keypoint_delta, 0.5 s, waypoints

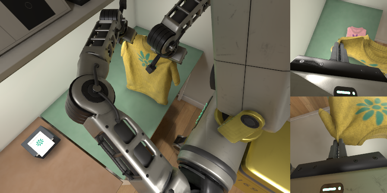R 106 431 438, 32 81 49, -84 0 55, 4. L -90 433 566, 9 78 62, 89 21 -40, 4. Base. Camera 1595, -2 86 51, 100 2 0

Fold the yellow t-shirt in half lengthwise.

R484519475483516484491516479 L482519476487515481495517479 B500500500
